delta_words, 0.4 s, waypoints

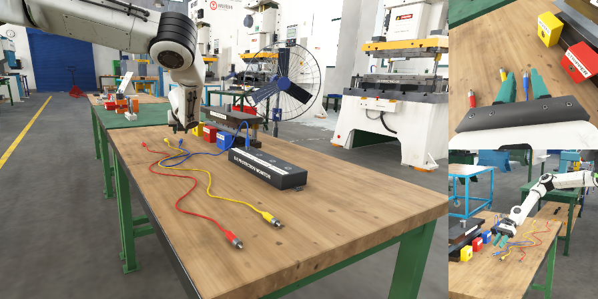R -177 234 1099, -16 61 77, 98 0 19, 33. Base. Camera 295, 0 28 96, 100 -1 0

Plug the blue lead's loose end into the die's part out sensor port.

R left 2 down 39 away 5 cw 7 close 6 B500500500
